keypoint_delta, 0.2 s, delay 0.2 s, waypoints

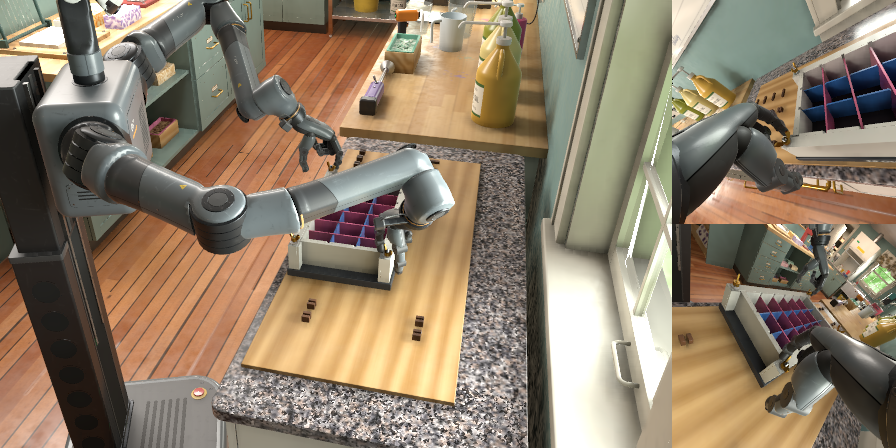R 115 764 1048, -1 100 0, -28 0 96, 39, tips 17 8 124, 27 84 125, 6 44 75, -13 40 66. L -35 762 1432, 1 100 1, -95 1 -30, 40, tips 17 -8 123, 27 -84 124, 6 -44 75, -13 -40 67. Base. Camera 874, 0 55 84, 100 0 0

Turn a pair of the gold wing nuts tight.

R498500499503499496501499505t500501500i500500500m500500500r500500500 L499489499505499501497499498t500500500i499505501m500500500r500500500 B500500501
